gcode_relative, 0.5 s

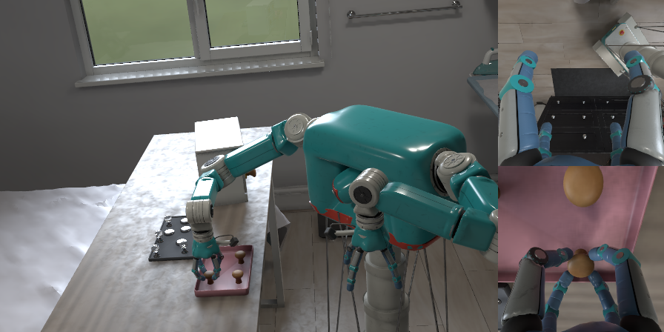R 460 -302 38, 0 0 -100, 100 1 0, 33, tips 0 -23 122, 23 0 122, 0 23 122, -24 0 122. L 378 254 252, 0 1 -100, 0 -100 -1, 126, tips 0 73 123, 73 0 123, 0 -73 123, -73 0 123. Base. Camera 1277 1009 1065, -56 -72 -41, -76 65 -11

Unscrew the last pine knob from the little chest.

T1 G91 G1 X0.0 Y0.0 Z0.0 A0.0 B0.0 C0.0 S44.1
T1 M100 (thumb) 0.0 -4.6 1.0
T1 M100 (index) 4.3 0.0 1.0
T1 M100 (middle) 0.0 3.8 1.1
T1 M100 (ring) -3.8 0.0 1.0
